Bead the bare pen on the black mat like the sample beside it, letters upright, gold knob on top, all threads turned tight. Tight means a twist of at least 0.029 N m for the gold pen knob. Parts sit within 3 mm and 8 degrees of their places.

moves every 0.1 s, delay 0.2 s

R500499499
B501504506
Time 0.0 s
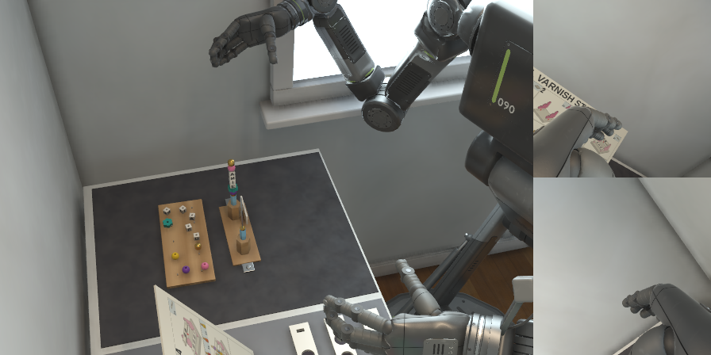C545 R490677508479521405403505523096t515488623i521606624m504606625r487607622l472604602e569730537 L535676375448517584585499553096t515512623i521394624m504394625r487393622l472396602e643714366

B502514521
R501499498 L501499497 B502527539
B503534549
B503533547
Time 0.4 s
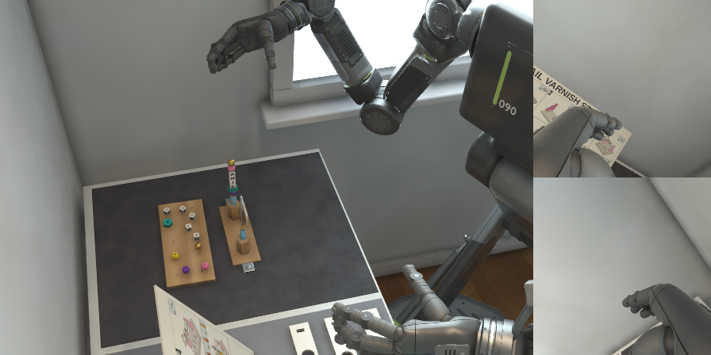C545 R489677501483520404402506519096t515488623i521606624m504606625r487607622l472604602e568730534 L540676370445518581583499556096t515512623i521394624m504394625r487393622l472396602e646714364

B502524533
B501511515
hold
hold
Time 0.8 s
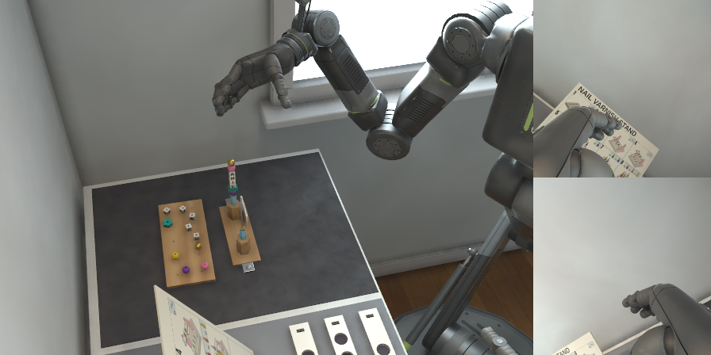C545 R495676470494521403400505507096t515488623i521606624m504606625r487607622l472604602e568730515 L561676346435517574575499566096t515512623i521394624m504394625r487393622l472396602e666713357

L498499503
hold
R504497495
hold
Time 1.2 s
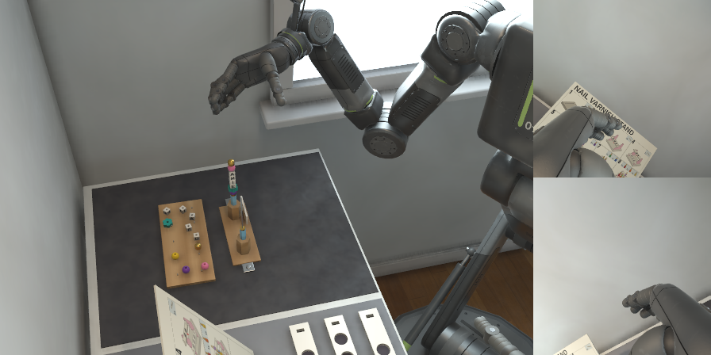C545 R493677474494520402400506507096t515488623i521606624m504606625r487607622l472604602e567730515 L558676350436518574576499566096t515512623i521394624m504394625r487393622l472396602e666713357

hold
hold
hold
hold
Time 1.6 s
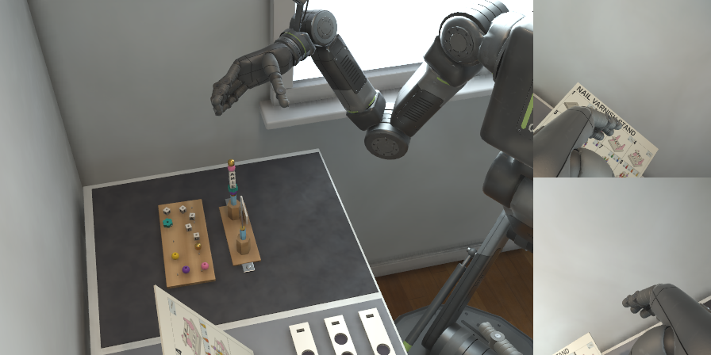C545 R494676473494521402400505507096t515488623i521606624m504606625r487607622l472604602e567730515 L559676348435517574575499566096t515512623i521394624m504394625r487393622l472396602e667714357

Rm500498500
Ri498500500m500481499r500489501l500498501
Ri496500500m500456485r500458494l502476507
Ri495500500m502446462r502437467l506446496
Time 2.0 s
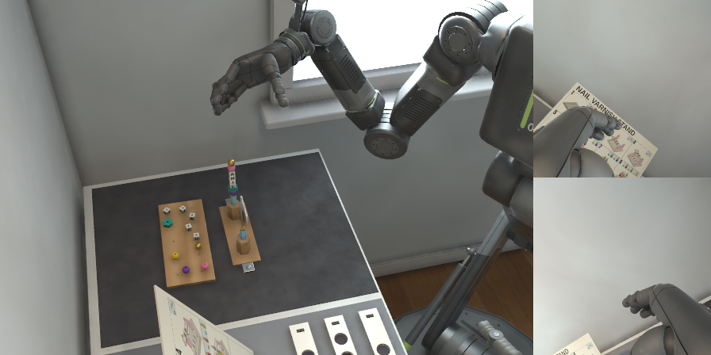C545 R494677473494521402400505507096t515488623i521606624m504604625r487606622l472604602e567730515 L559676349436517574576499566096t515512623i521394624m504394625r487393622l472396602e667714357

Rm502461457r503451448l507440468
Ri498500500m502484470l505463455
Rl501490466
Rm500499494
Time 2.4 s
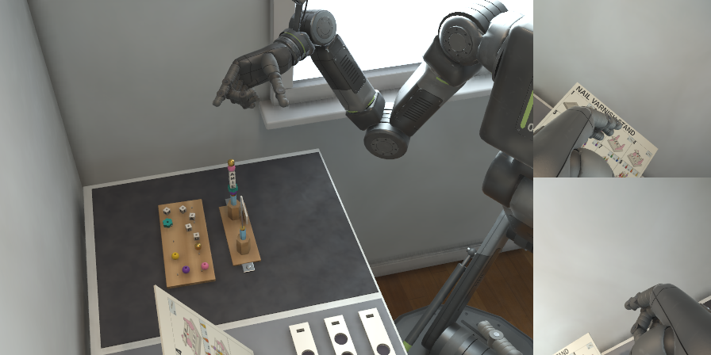C545 R494677473494521402400505507072t515488623i516604624m506545584r490540580l478540585e567730515 L559676349436517574576499566096t515512623i521394624m504394625r487393622l472396602e667713357

Ri500499500m500500496r500501495l500501494
R500501498501503499500t500506502i500494502m500500497
R499503495502508496500t500511501i500489501
R498505492502512494500t500511501i500485498
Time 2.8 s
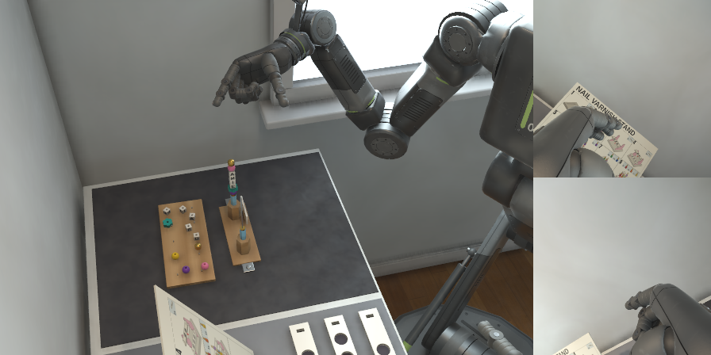C545 R494677473494521402400505508071t515488623i515604624m506544575r490540568l478538561e567730515 L559676349436517574575499566096t515512623i521394624m504394625r487393622l472396602e667714357

R498507491503515493500t500510499i500489495
R498507491503516493500t500509495i500490488
R498507491503517493500t500511489i501489485
R497508490503517493500t501512484i501489488
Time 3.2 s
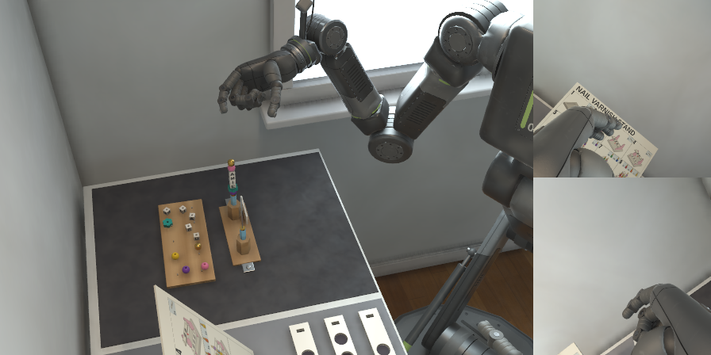C545 R492680470478526406404513526048t515502624i515587621m506544574r490540566l479539560e569731513 L559676349436517574575499566096t515512623i521394624m504394625r487393622l472396602e667714357

R496508490504517492500t501509487i501490495
R496507490504517492500t501511493i501491499
R496507490504517492500t500510498i500495500
R496508490503517492500t500505499i500497500
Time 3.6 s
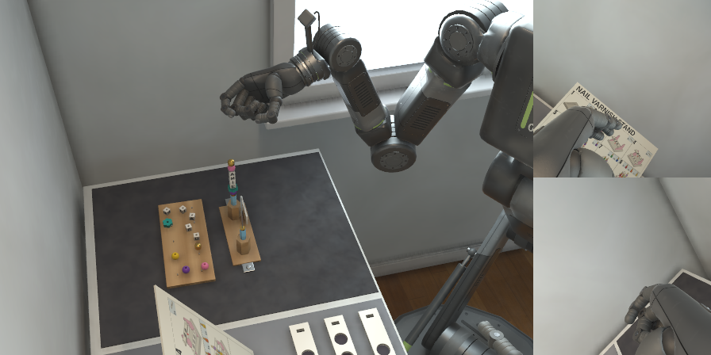C545 R490683467460533415415521549027t517517608i517572608m506544574r490540566l479539560e568732507 L559676349435517574575499566096t515512623i521394624m504394625r487393622l472396602e667714357

R496507491503517493500
R497507491504517493500
R496508490504517492500t500502500
R496508490503517492500
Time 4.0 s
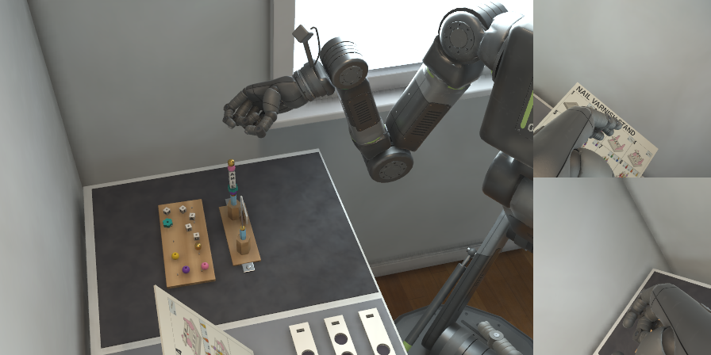C545 R488687463444542428432527568018t517524606i517568608m506544574r490540566l479539560e564731498 L559676348435517574575499566096t515512623i521394624m504394625r487393622l472396602e667713357

R496507490503517492500t500499500i500498499
R496507490503517492500t500503499i501494498m500500498r500500498l500501498
R495507490504517493500t500501499i500498499m501500500r500500499l500501500
R495507490504516493500t501505499i501497499m500500499r500500499l500500499e497492465
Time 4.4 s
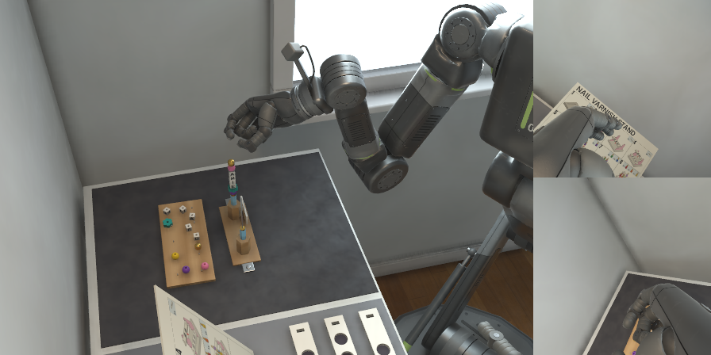C545 R486691460434552446454530584016t517525606i517567608m506544574r490540566l479539560e558729488 L559676348435517574575499566096t515512623i521394624m504394625r487393622l472396602e667714357

R495507490503516492500t500500501i499503501m500500501r500500501l500500501e505492453
R496508489503517492500t500499501e509490450
R496508490503517492500e507488456
R495507490503517493500i500501500e506485460
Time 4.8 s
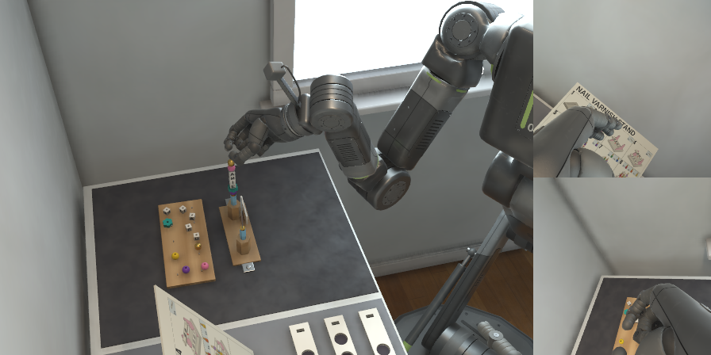C545 R484695456430562465479529593012t517528606i517566607m506544574r490540565l478539559e556725474 L559676348435517574575499566096t515512623i521394624m504394625r487393622l472396602e667713357

R494507491503517493500e504483463
R494507491504517493500e503481466
R495508491504517492500e501480468
R495507491503517492500e500477469
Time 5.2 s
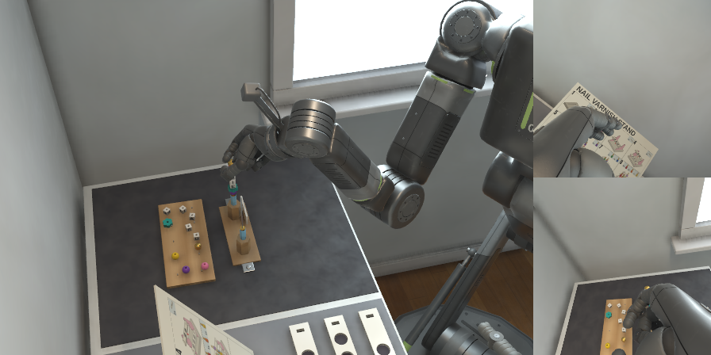C545 R481698452431570485505525597014t517526607i517567608m506544574r490540566l478539560e559720457 L559676348435517574575499566096t515512623i521394624m504394625r487393622l472396602e667713357

R494508491503517493500e499475470
R494507491503517493500e497472472
R494508491503517493500e495470474
R494507491503517492500e492466475
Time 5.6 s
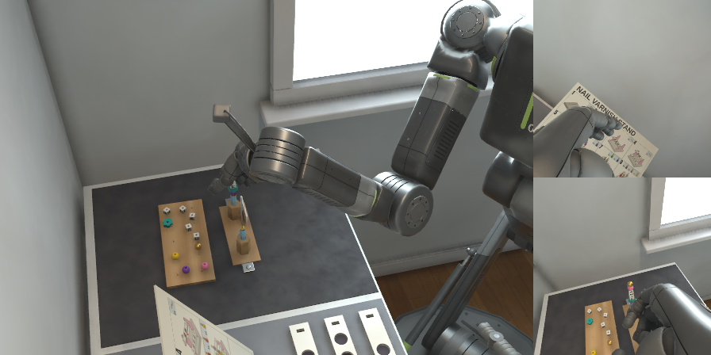C545 R479702449437578505531519593014t517526607i517567608m506544574r490540566l478539560e559710444 L559676348435517574575499566096t515512623i521394624m504394625r487393622l472396602e667713357

R493508491503517492500e490463477
R493508491503516493500e487460481
R493508491503516493500e483456485
R494507492503515493500e479455490
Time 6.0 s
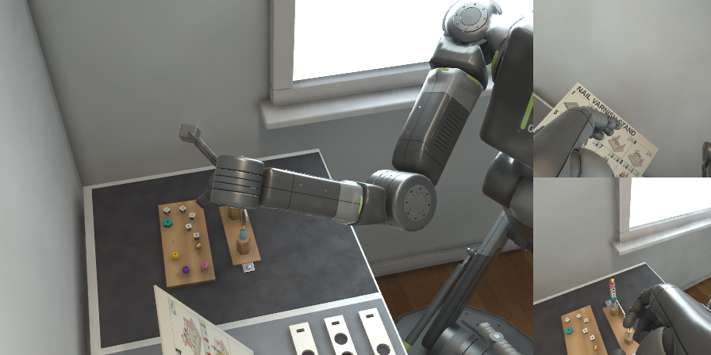C545 R477706445450584523555510583014t517526607i517567608m506544574r490540566l478539560e556697433 L559676348435517574575499566096t515512623i521394624m504394625r487393622l472396602e667714357

R495507493502514493500e477457497
R497504495501509496500e482469500
Re492485500
hold
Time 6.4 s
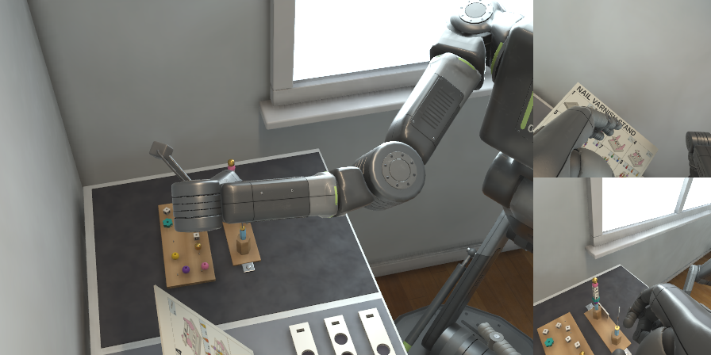C545 R475709442465586536571500570014t517526607i517567608m506544574r490540566l478539560e548679429 L559676348435517574575499566096t515512623i521394624m504394625r487393622l472396602e667714357

hold
hold
hold
hold
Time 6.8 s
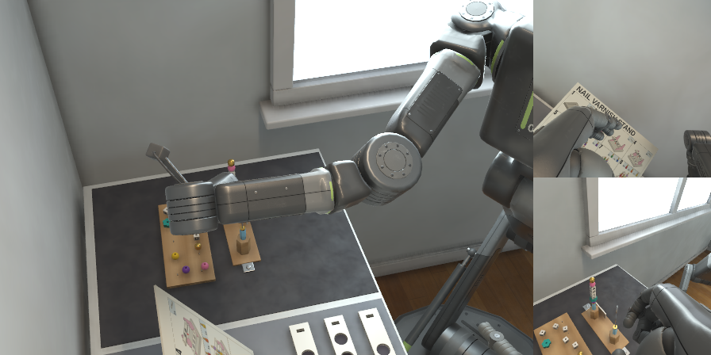C545 R475710441465586536572500569014t517526607i517567608m506544574r490540566l478539560e547675429 L559676348436517574575499566096t515512623i521394624m504394625r487393622l472396602e667713357

R501499502
hold
R501499502
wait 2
R495505504499497498500
R490512508499493496500e493510509
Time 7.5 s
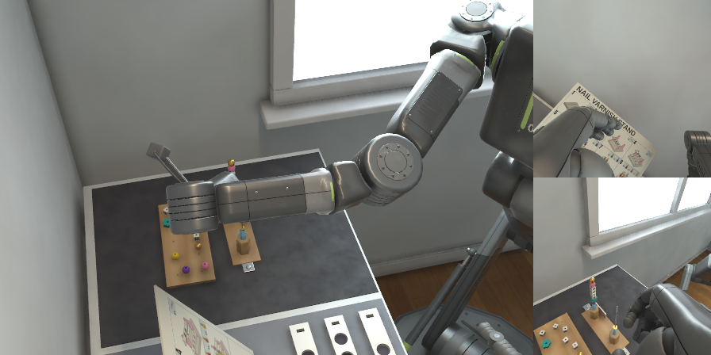C545 R475709442465586536572500569014t517526607i517567608m506544574r490540566l478539560e547675429 L559676348436517574576499566096t515512623i521394624m504394625r487393622l472396602e667713357

R485521512498489495500e492520514
R482527514497485495500e493525515
R482530514497484494500e493525517
R483532512497483493500e493524518
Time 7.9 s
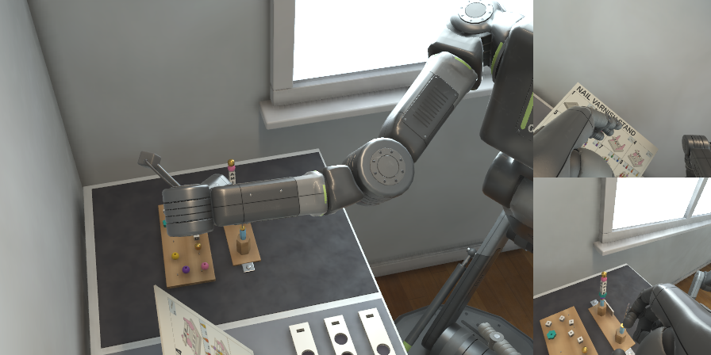C545 R470716444466589531564498577014t517526607i517567608m506544574r490540566l478539560e545679432 L559676348436517574575499566096t515512623i521394624m504394625r487393622l472396602e667714357

R486534511497483493500e494524519
R487534510497483494500e496524520
R490535508497484494500e498524520
R492537507496484493500e499522520
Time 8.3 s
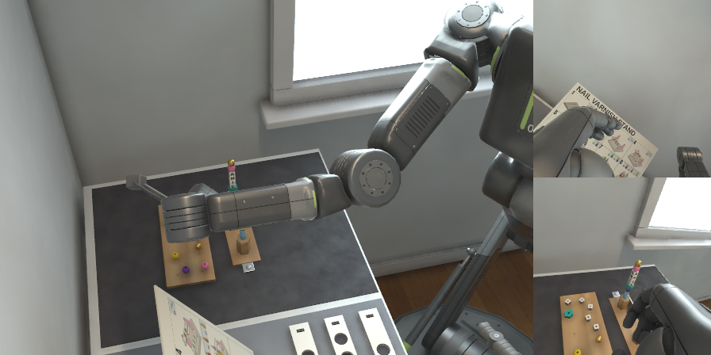C545 R464730449469593519543495590014t517526607i517567608m506544574r490540566l478539560e542690439 L559676348436517574575499566096t515512623i521394624m504394625r487393622l472396602e667714357

R495538505496483493500
R496537504497483494500
R499538502497484494500
R500537502497485494500
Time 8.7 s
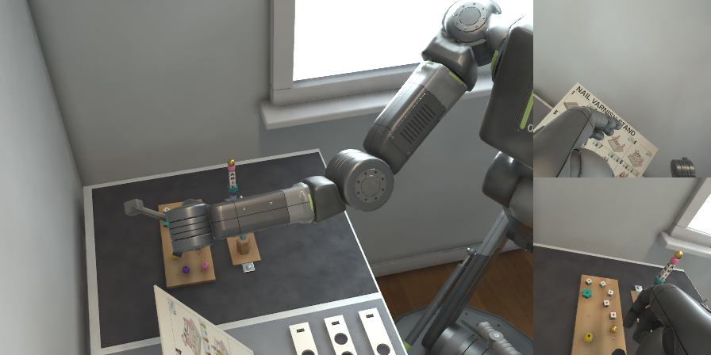C545 R460746450475597508520497598014t517526607i517567608m506544574r490540566l478539560e542699447 L559676348436517574575499566096t515512623i521394624m504394625r487393622l472396602e667713357

R501532502498488495500
R501527501498491497500
R500519501
R501513500
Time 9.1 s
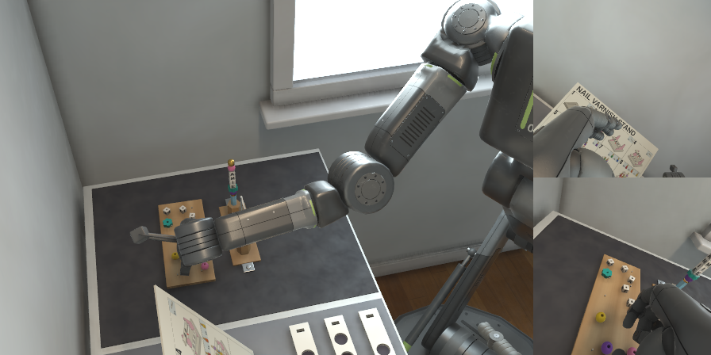C545 R460761451482598501500499600014t517526607i517567608m506544574r490540566l478539560e543704451 L559676348436517574575499566096t515512623i521394624m504394625r487393622l472396602e667713357

R500506500500500500500
hold
hold
R501498501
